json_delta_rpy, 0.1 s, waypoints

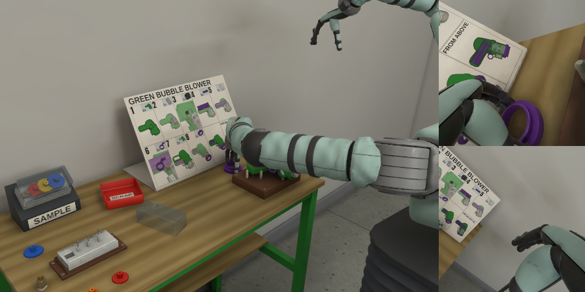R 553 -71 430, 0 0 -100, 100 0 0, 81, tips 13 -10 103, 18 89 104, 3 90 105. L 705 144 14, 0 0 -100, -92 39 0, 61, tips 13 -2 105, 17 -75 105, 3 -77 106. Base. Camera -264 932 674, 72 -54 -43, -59 -81 2

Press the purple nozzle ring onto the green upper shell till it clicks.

{"right": {"position": {"x": 0.1, "y": 0.3, "z": 0.0}, "rotation": {"roll": 0.0, "pitch": 0.1, "yaw": 0.0}, "thumb": {"thumb_x": -0.1, "thumb_y": 0.1, "thumb_z": 0.0}}, "left": {"position": {"x": 0.0, "y": 0.3, "z": 0.4}, "rotation": {"roll": 0.1, "pitch": -0.2, "yaw": -0.1}, "grip": 0.75, "thumb": {"thumb_x": 0.0, "thumb_y": 0.1, "thumb_z": 0.0}, "index": {"index_x": 0.0, "index_y": 2.3, "index_z": -0.1}, "middle": {"middle_x": 0.1, "middle_y": 0.3, "middle_z": -0.4}}, "base": {"forward": 0.0, "left": -1.0, "turn_left": 0.0}}
